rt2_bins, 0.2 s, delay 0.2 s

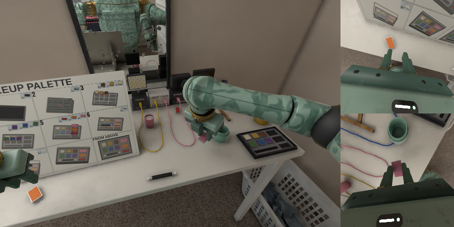R 560 -234 82, 16 -26 -95, -83 -56 1, 25. L 502 279 108, 29 3 -96, 7 -100 -1, 29. Base. Camera 210 -21 489, 76 -19 -62, -25 -97 0

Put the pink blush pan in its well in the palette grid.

0 128 124 131 129 128 125 255 128 128 128 128 128 128 189 128 128 128
